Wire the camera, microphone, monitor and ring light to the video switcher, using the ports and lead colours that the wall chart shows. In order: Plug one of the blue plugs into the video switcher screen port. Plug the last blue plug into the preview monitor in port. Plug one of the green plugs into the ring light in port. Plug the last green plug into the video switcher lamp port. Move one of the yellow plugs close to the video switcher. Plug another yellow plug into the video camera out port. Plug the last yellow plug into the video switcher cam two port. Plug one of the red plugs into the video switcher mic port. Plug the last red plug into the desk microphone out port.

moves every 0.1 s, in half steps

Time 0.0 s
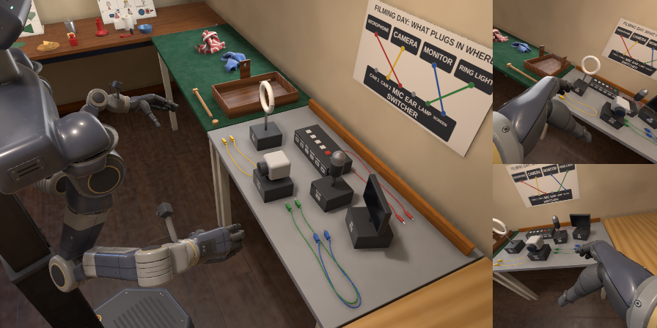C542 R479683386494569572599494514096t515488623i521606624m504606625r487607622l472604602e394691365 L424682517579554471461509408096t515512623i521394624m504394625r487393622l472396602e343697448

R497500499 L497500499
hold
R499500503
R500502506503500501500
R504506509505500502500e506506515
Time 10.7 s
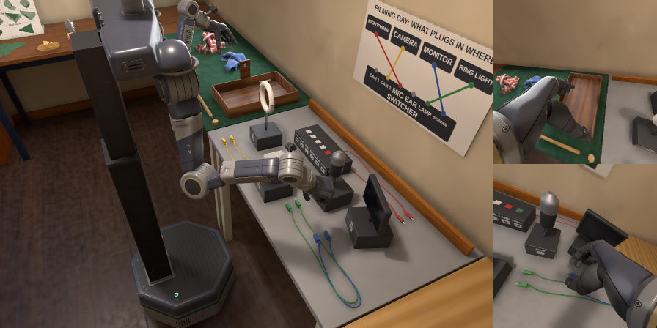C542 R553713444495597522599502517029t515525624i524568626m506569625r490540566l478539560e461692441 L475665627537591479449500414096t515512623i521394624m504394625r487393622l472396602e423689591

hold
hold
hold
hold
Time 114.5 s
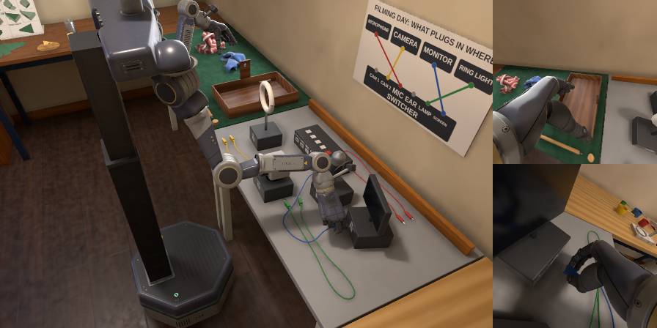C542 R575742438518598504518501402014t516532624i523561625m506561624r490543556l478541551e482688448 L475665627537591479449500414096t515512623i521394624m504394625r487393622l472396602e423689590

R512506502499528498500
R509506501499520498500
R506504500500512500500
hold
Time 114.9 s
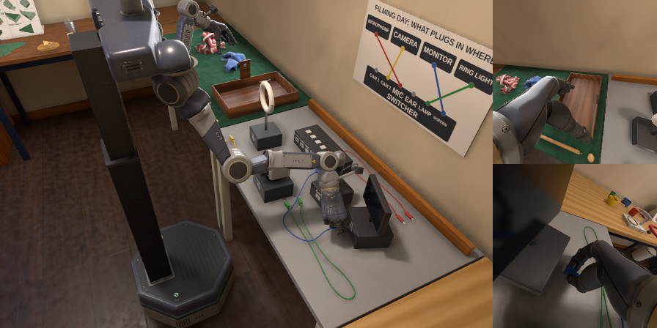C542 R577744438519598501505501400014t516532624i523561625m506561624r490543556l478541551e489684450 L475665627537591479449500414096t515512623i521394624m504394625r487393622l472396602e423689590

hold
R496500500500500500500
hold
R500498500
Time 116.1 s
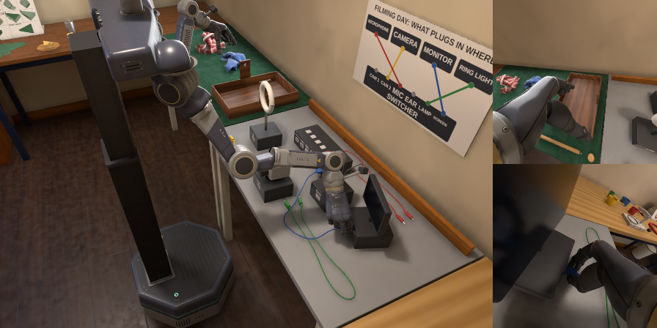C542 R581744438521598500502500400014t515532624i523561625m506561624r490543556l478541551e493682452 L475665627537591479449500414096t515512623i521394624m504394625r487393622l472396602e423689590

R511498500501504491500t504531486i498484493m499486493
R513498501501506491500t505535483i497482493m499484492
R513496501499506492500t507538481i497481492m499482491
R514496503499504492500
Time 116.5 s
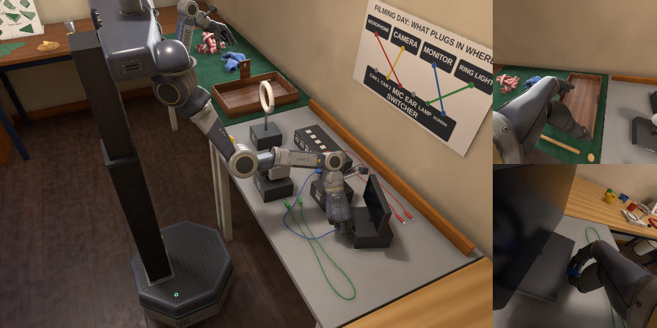C542 R582744438526597499497500400014t511532624i523560625m503562624r490543556l478541551e494681452 L474665627537591479449500414096t515512623i521394624m504394625r487393622l472396602e423689590

R514496503t510538481
R513496501
R511496500501500497500
hold
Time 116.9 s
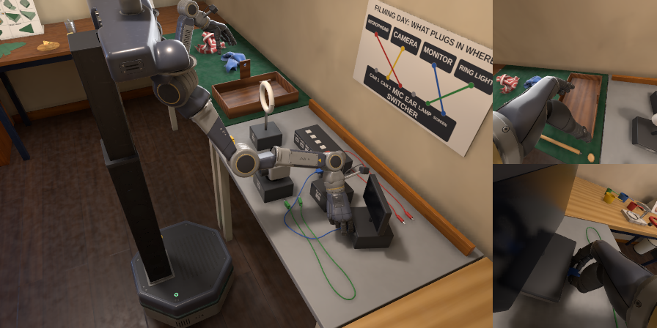C542 R583744438527596499496500400014t512532624i523560625m503562624r490543556l478541551e495681453 L475665627537591479449500414096t515512623i521394624m504394625r487393622l472396602e423689590

hold
R504496500
R503498501500500500500t508530487i498485494m502485493
R500498500t503511497i499495498m501495498
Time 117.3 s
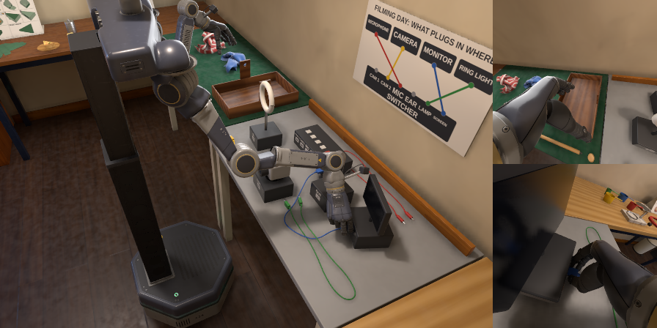C542 R583744438526597499496500400014t512532624i523560625m503562624r490543556l478541551e495681453 L475665627537591479449500414096t515512623i521394624m504394625r487393622l472396602e423689590

R500500500t500499500i500501500m500501500
R500500500t499498500i500502500m499502500
R498498501t500497500i500503500m499503500
R496490500t500496500i500504500m499504500
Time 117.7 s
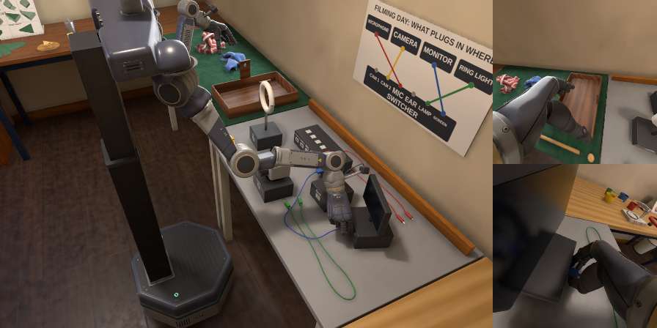C542 R584744438527596499496500400020t511529624i523563625m502565625r490543556l478541551e494681453 L475665627537591479449500414096t515512623i521394624m504394625r487393622l472396602e423689590

R493478499t502494500i500506500m501507500r500498504l500500503
R488460498t503496500m503504500l500499503
R487446499m503501500r500498507l501498506
R487446499i501501500r500500504l500499503e492502486
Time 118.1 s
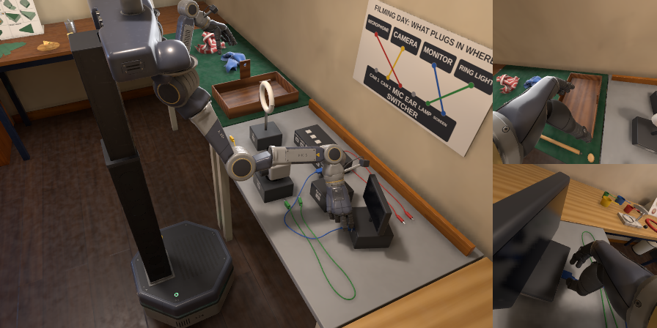C542 R582735438527596499496500400030t514524624i523569625m505569625r490541561l479540556e492683451 L475665627537591479449500414096t515512623i521394624m504394625r487393622l472396602e423689590

R487458499m501499500r500500502
R491476499r500500502l500500502
hold
Rr500500502
Rr500500502l501500501
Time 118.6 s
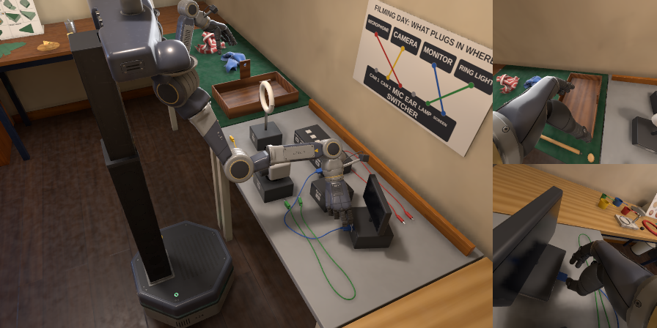C542 R580731438527596499496500400030t514524624i524569625m506569625r490541564l478540558e490683450 L475665627537591479449500414096t515512623i521394624m504394625r487393622l472396602e423689590

Rt501499500m501501500r500499502l501499502
R490498506500496500500t501504500i499498500m500499500r500499501l501500501
R478496515500490500500t501502500i500499500l500500501
R464496528502484499500t501507499i499497500m500497500l500500499
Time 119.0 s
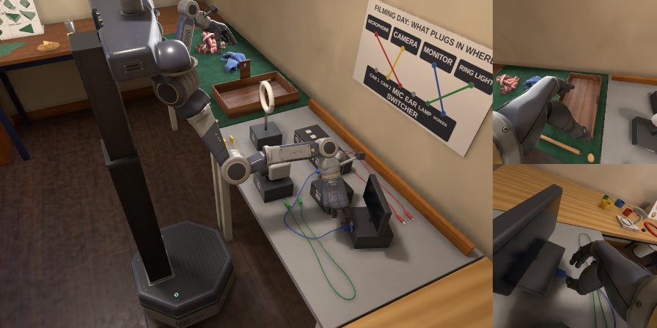C542 R578730441527596501501500400026t515527624i524568625m506568625r490540566l479539560e488685450 L475665627537591479449500414096t515512623i521394624m504394625r487393622l472396602e423689590

R450496542506476498500t500501500i500499500l500499500
R436498554506470498500t500506499i500497499l500500499
R427498560506466498500t499499501i501499500m500499501l500500501
R429500559504464498500t500504500i500497500m500498500l500501500
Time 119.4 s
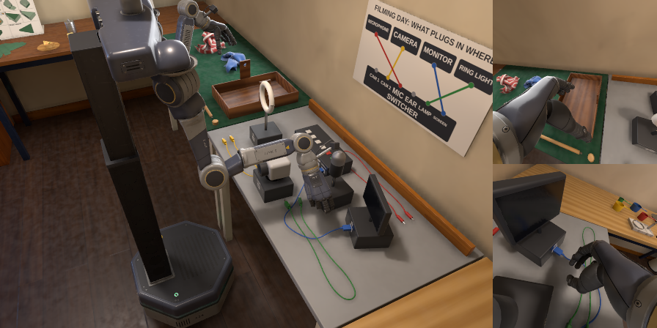C542 R564730453527596511525504403021t515530624i524565625m506566625r490540566l479539559e470693452 L475665627537591479449500414096t515512623i521394624m504394625r487393622l472396602e423689590

R437502552502464499500t500498501i500500501m500499501l500500501
R448506541500466500500
R456508531498466501500
R467512520496466500500
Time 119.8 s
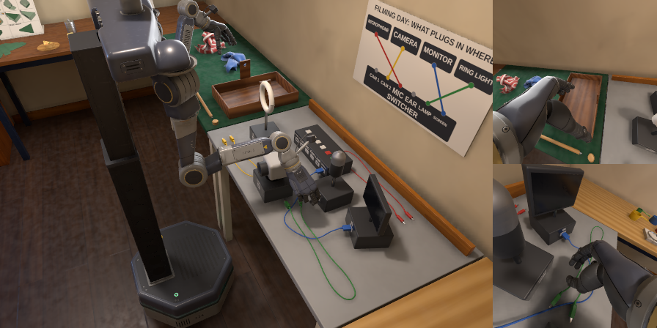C542 R553731462523596517550503413021t515529624i524565626m506565626r490540566l478539560e453697460 L475665627537591479449500414096t515512623i521394624m504394625r487393622l472396602e423689590

R476514514494466500500t500499500
R482514514496466500500
R486514514497466499500
R490514513499466498500
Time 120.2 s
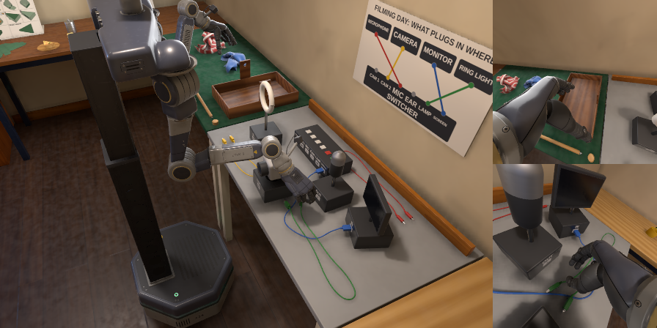C542 R549735466518596519571501429022t515528624i524565626m506565626r490540566l478539560e444697466 L475665627537591479449500414096t515512623i521394624m504394625r487393622l472396602e423689590

R495514513502466499500
R496516512502464499500
R496514512501464497500
R496514512501464497500
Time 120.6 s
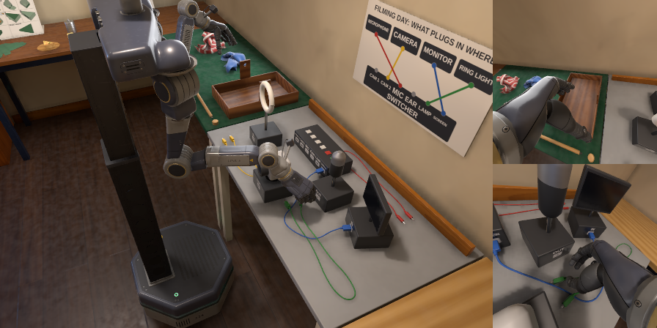C542 R549738469513596524587500451022t515528624i524565626m506565626r490540566l478539560e440697470 L475665627537591479449500414096t515512623i521394624m504394625r487393622l472396602e423689590

R497514514502464499500
R496514512502464499500
R496512512501466497500
R498510512501470497500
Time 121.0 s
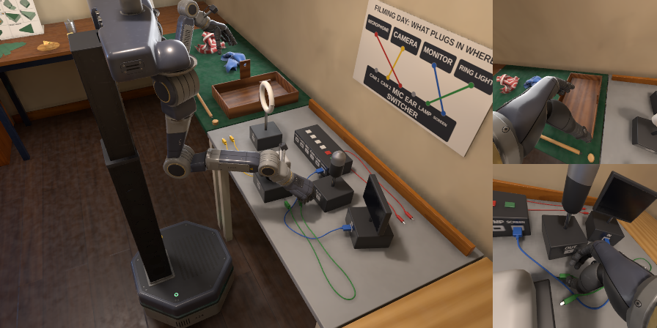C542 R548741472508596528597500475022t515528624i524565626m506565626r490540566l478539560e441697470 L475665627537591479449500414096t515512623i521394624m504394625r487393622l472396602e423689590

R497510510502474499500
R496508506500480500500
R499504503500488500500
hold
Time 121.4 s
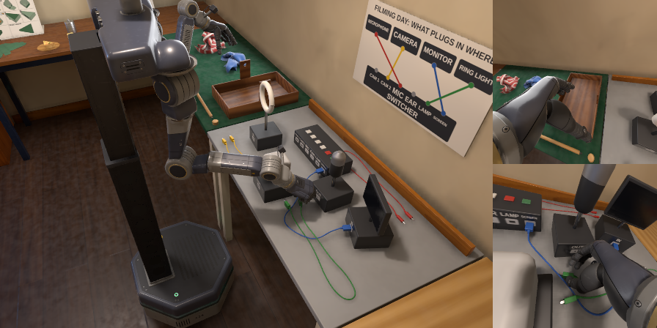C542 R548742474504596529599500488022t515528624i524565626m506565626r490540566l478539560e442697468 L475665627537591479449500414096t515512623i521394624m504394625r487393622l472396602e423689590

hold
hold
R496508502500498500500
R498518501
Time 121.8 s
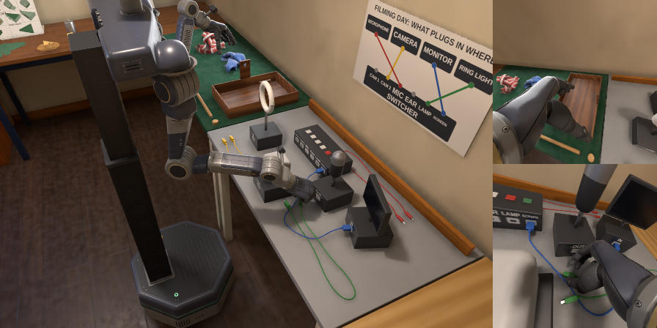C542 R548744474503596529599500489022t515528624i524565626m506565626r490540566l478539560e443697468 L475665627537591479449500414096t515512623i521394624m504394625r487393622l472396602e423689590

R498524501
R500524500
R498524501
R499518498
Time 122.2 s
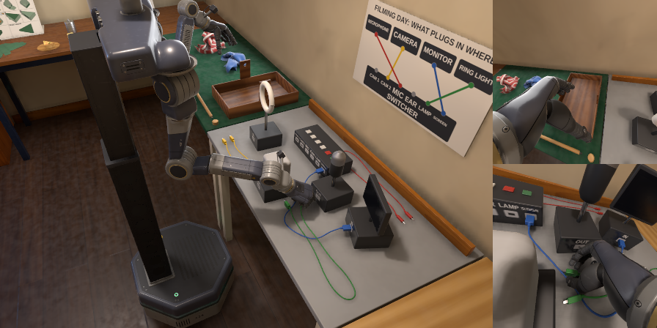C542 R548749474503596529599500489022t515528624i524565626m506565626r490540566l478539560e443697468 L475665627537591479449500414096t515512623i521394624m504394625r487393622l472396602e423689590

R497510499
hold
hold
Rt500504500i500495500m500495500
Rt500505500i500494500m500494500
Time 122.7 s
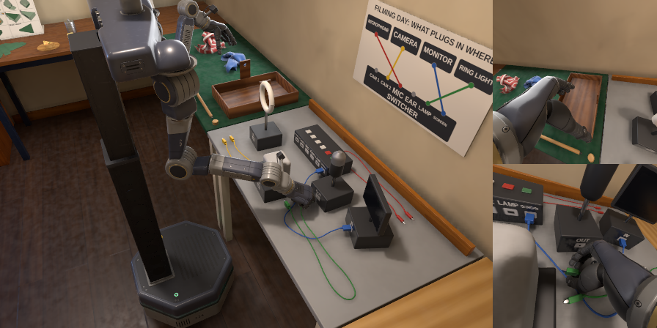C542 R548750474504596529599500489020t515529624i524564626m506564626r490540566l478539560e443697468 L475665627537591479449500414096t515512623i521394624m504394625r487393622l472396602e423689590

Rt500505500i500494500m500494499
Rt500504500i500494500m500494499
Rt500504500i500494500m500494500
Rt500499500i500494500m500499500
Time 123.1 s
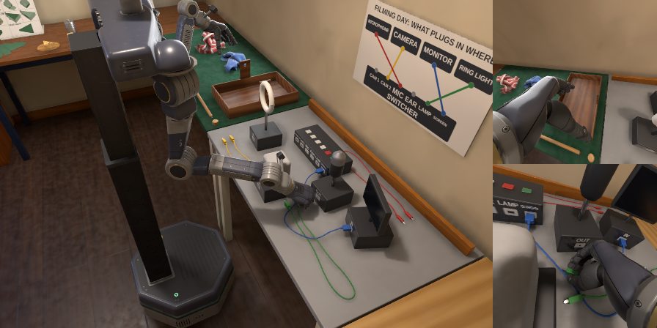C542 R548750474503596529599500489009t515533625i524557626m506557626r490540566l478539560e443697468 L475665627537591479449500414096t515512623i521394624m504394625r487393622l472396602e423689590

Rt500502499i500498499m500499499
Rt501517494i498492496m499492496r500500499l501500498
R499498498t504533486i496485493m499485492r500500497
R499488498t506540479i495480490m499481489l501500497
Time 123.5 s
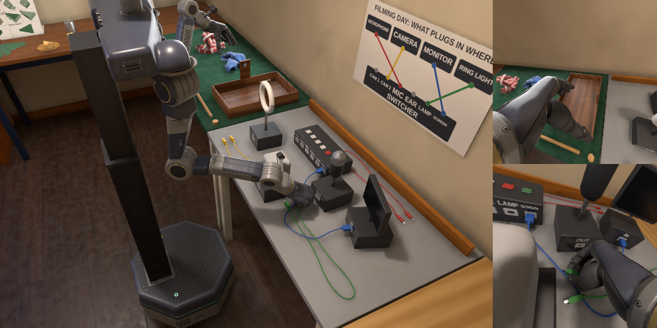C542 R548750474503596529599500489006t515535624i523555625m506556625r490540564l479539558e443697468 L475665627537591479449500414096t515512623i521394624m504394625r487393622l472396602e423689590

R499474498r500500497l501500497
R497460499i495479489m499481489r500500497
R497456499t505538480r500500497l501500498
R498470501r500500497l500500498
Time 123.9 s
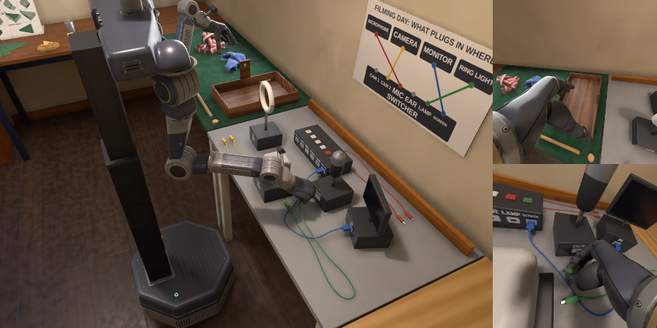C542 R548743474504596529599500489005t515535624i525554625m505556625r490540561l479539555e442697468 L475665627537591479449500414096t515512623i521394624m504394625r487393622l472396602e423689590

hold
R499498498500498500500t506539479i494480490r500501497l500500498
hold
hold
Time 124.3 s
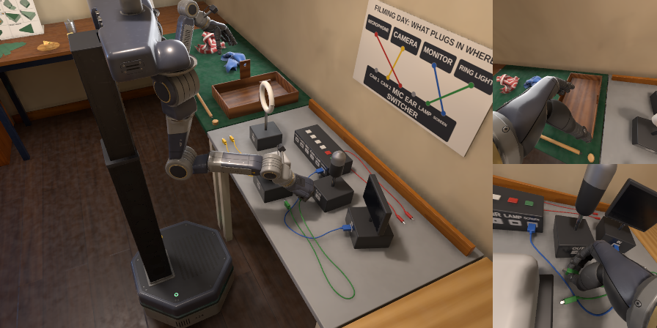C542 R548741474503596529599500490005t515535624i523555625m505556625r491540558l479539553e443697468 L475665627537591479449500414096t515512623i521394624m504394625r487393622l472396602e423689590

Rr499501499l500501499
hold
R499494503
R501488508499498503500t505538479r500502499l500501499
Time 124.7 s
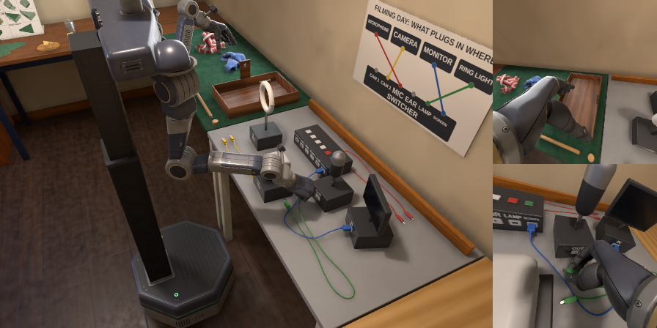C542 R548741475503596529599500489005t515536624i522555625m505555625r490541557l479540552e443697468 L475665627537591479449500414096t515512623i521394624m504394625r487393622l472396602e423689590

R503478518497494503500
R506464530498492505500
R508452540496488506500
R509442548497486508500e548500459
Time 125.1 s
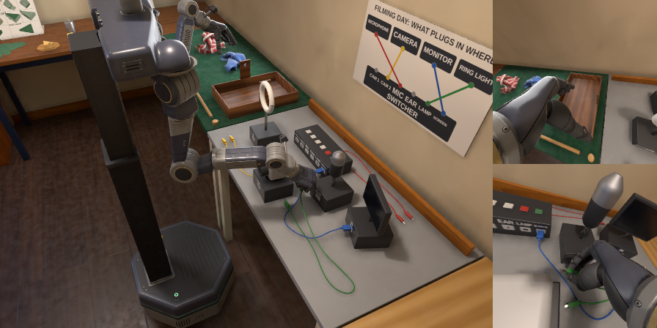C542 R549734481498596527600503496005t515536624i522555625m505555625r490543556l478541551e447697464 L475665627537591479449500414096t515512623i521394624m504394625r487393622l472396602e423689590

R509438555497484508500
R507438555495484509500
R504444563494482507500
R499458565496482506500
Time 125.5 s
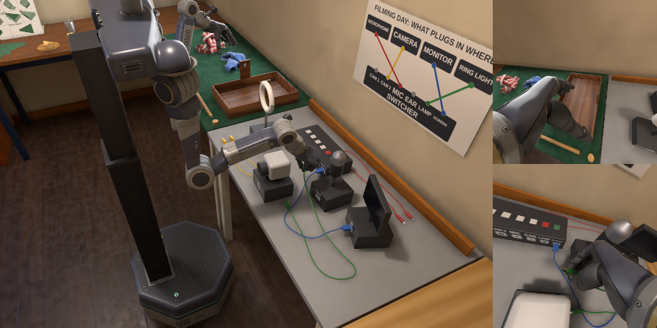C542 R551721493489597522599509508005t515536624i522555625m505555625r490543556l478541551e461696455 L475665627537591479449500414096t515512623i521394624m504394625r487393622l472396602e423689591

R491474568497482503500
R482488572498480501500
R475500577500478500500
R473506578502478499500t504538480l500501500
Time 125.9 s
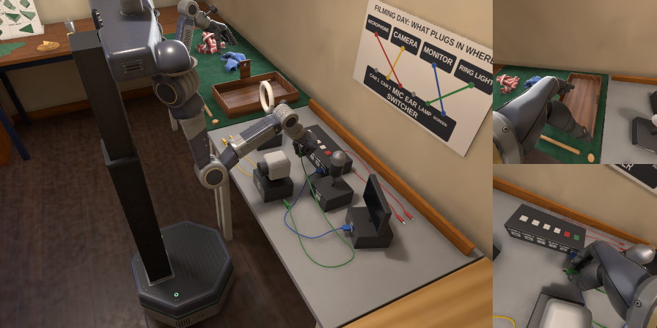C542 R548718510484597518597511523005t515536624i522555625m505555625r490543556l478541551e469694455 L475665627537591479449500414096t515512623i521394624m504394625r487393622l472396602e423689591

R470512575501480497500
R466516570501480497500e507498506
R460526560503482497500e493502505
R454534547505484496500
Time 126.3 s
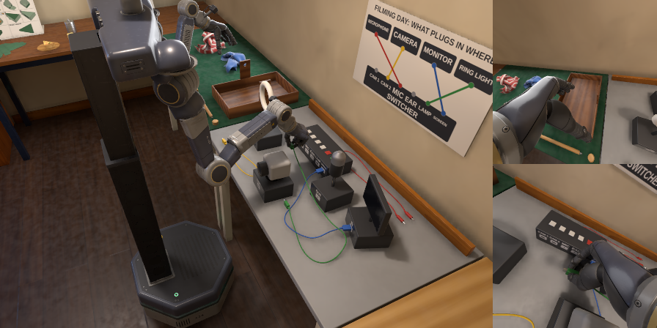C542 R541722525484597516592509537005t514536624i522555625m505555625r490543556l478542551e470694456 L475665627537591479449500414096t515512623i521394624m504394625r487393622l472396602e423689590

R445542535507484497500
R441548524509486496500
R438554519509488496500
R438554519509488496500
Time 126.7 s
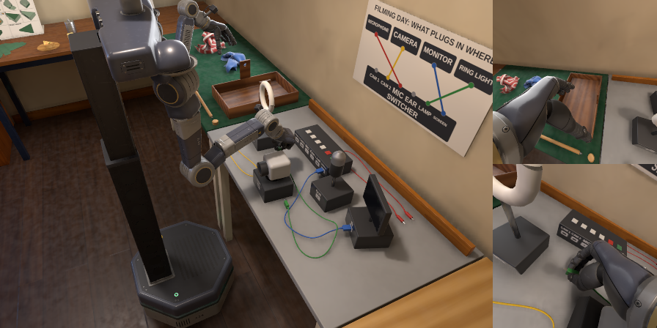C542 R528733532484597520588505547005t514536624i522555625m505555625r490543556l478542551e454697460 L475665627537591479449500414096t515512623i521394624m504394625r487393622l472396602e423689591

R445554518507488497500
R452556515506490498500
R463550511506492498500
R476542505
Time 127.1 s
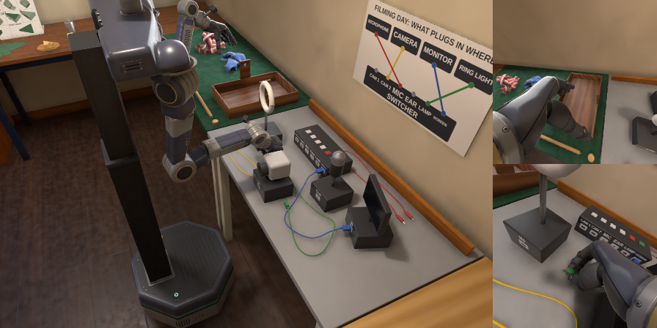C542 R518745536484596524584500554005t514536624i522555625m505555625r490543556l478542551e440697466 L475665627537591479449500414096t515512623i521394624m504394625r487393622l472396602e423689591

R487532501
R495520498
R499510498
R499504498
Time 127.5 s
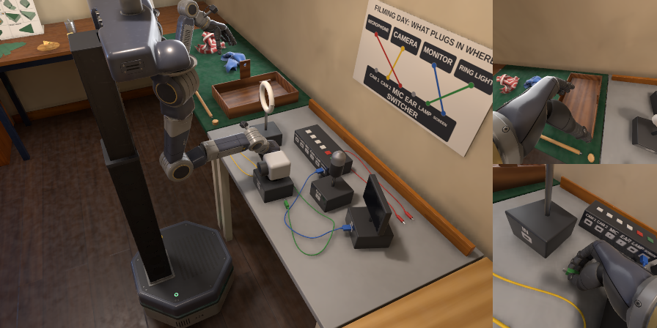C542 R517750536484596524584500555005t514536624i522555625m505555625r490543556l478542551e439697466 L475665627537591479449500414096t515512623i521394624m504394625r487393622l472396602e423689591

hold
Rt503537480
hold
hold
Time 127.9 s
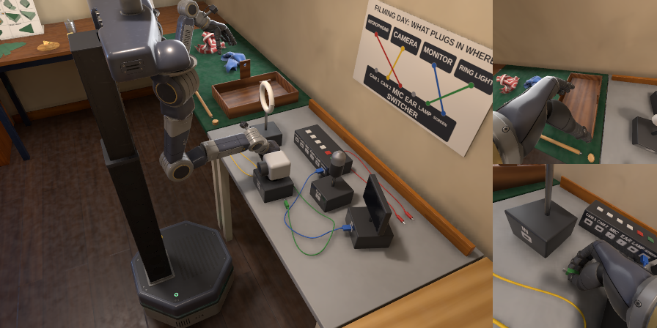C542 R517750536484596524584500555005t514536624i522555625m505556625r490543556l478542551e439697466 L475665627537591479449500414096t515512623i521394624m504394625r487393622l472396602e423689591

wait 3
Rt501520492i499489495m500490495
Rt501500500i500499500m500499500
Rt500499500i500502500m500501500
Rt500498500i500503500m500503500
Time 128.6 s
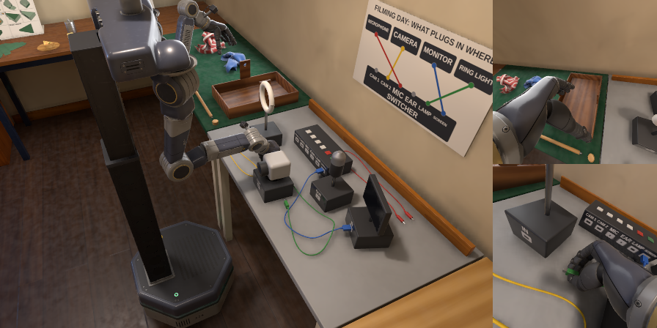C542 R517750536484596524584500555008t514533624i523556626m504557625r490543556l478542551e439697466 L475665627537591479449500414096t515512623i521394624m504394625r487393622l472396602e423689591

Rt500498500i500504500m500504500
Rt500495500i500507500m500507500r500499502l500499501
Rt501496500m501506500r500498504l501498505
Rt501498500i501504500m501503500r500499503l500499503
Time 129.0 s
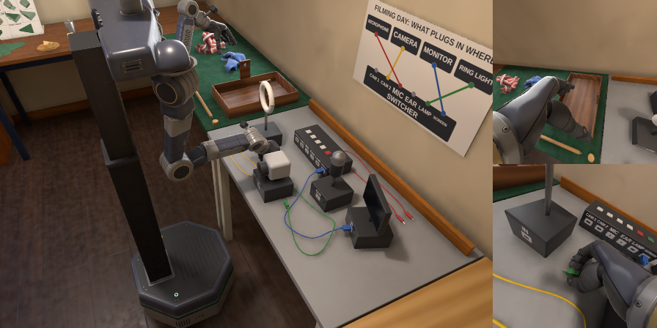C542 R517750536484596524584500555019t514529624i523562625m505563625r490542558l478541553e439697466 L475665627537591479449500414096t515512623i521394624m504394625r487393622l472396602e423689591

Rm501501500r500499506l501498503
Rm501500500l501498503
R499494498r500499505
R499488498r500500502
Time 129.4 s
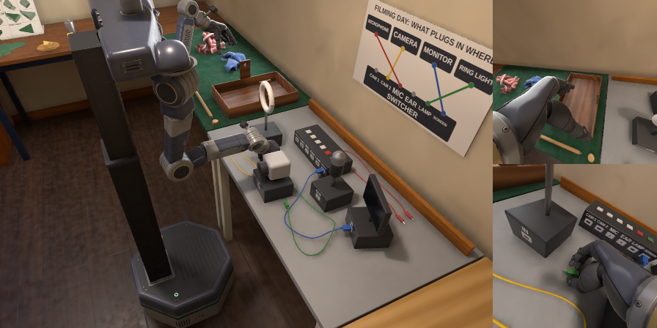C542 R517750536484596524584500555020t515529624i524564626m506564625r490540564l479538557e439697466 L475665627537591479449500414096t515512623i521394624m504394625r487393622l472396602e423689591

R499480498497498499500r500500502l500500501
R503474501491498493500
R503480503485498489500t500501500l500501501
R503490503485500489500
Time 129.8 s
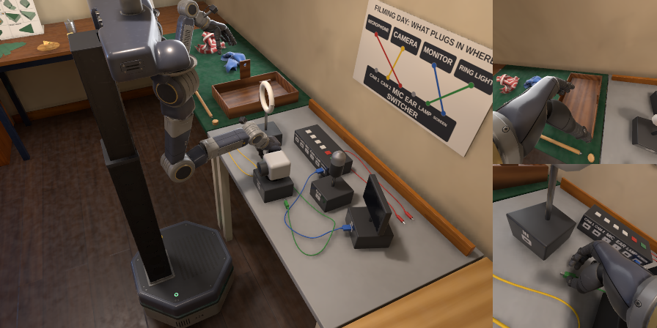C542 R517745537488598517583500556020t515529624i524564626m506564625r490540566l479538558e440697465 L475665627537591479449500414096t515512623i521394624m504394625r487393622l472396602e423689591

R502498504488500492500l500501501
hold
hold
hold
hold
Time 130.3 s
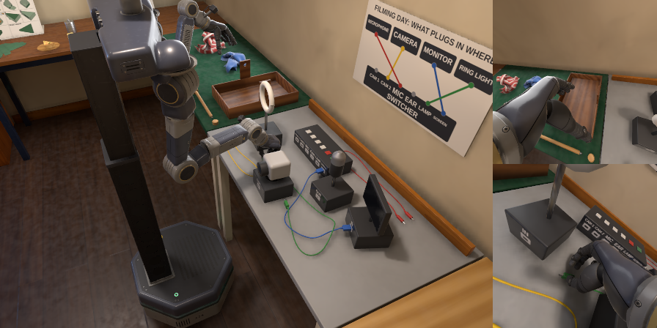C542 R518745537492599512583500556019t515530624i524564626m506564625r490540566l478539559e442697464 L475665627537591479449500414096t515512623i521394624m504394625r487393622l472396602e423689591

hold
Re493500509
Re488498518
Re483498522
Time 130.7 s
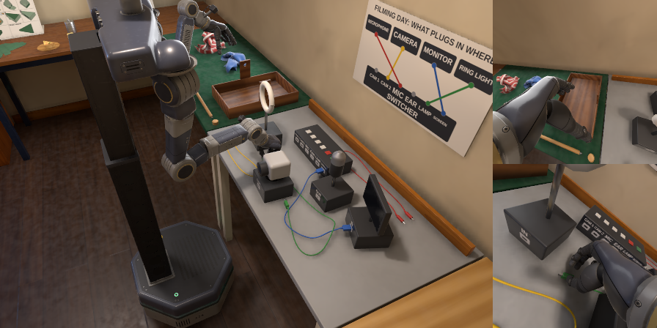C542 R518745537492599512583500555019t515530624i524564626m506564625r490540566l478539559e441697466 L475665627537591479449500414096t515512623i521394624m504394625r487393622l472396602e423689591

Re478496531
R497500497e471494544
Re465488557
Re463482569
